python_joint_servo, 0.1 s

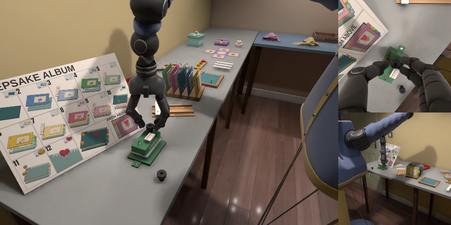R joints 114 12 -120 117 -58 10 -14, 610 47 96, 0 -1 -100, -90 -43 1, 27, tips 0 -26 177, 15 24 178, -15 24 178. Torso joints 661. Base. Camera 303 552 509, 36 -77 -54, -90 -43 1
arm.servo_j([1.982, 0.208, -2.098, 2.042, -1.019, 0.172, -0.240])
arm.gripper.move(0.027)
arm.move_thumb(0.000, -0.026, 0.177)
arm.move_index(0.015, 0.024, 0.178)
arm.move_middle(-0.015, 0.024, 0.178)
torso.move(0.661)
base.move(0.000, 0.000, 0.000)

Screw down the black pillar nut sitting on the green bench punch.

arm.servo_j([2.011, 0.190, -2.133, 2.047, -0.974, 0.181, -0.662])
arm.move_middle(-0.015, 0.025, 0.178)
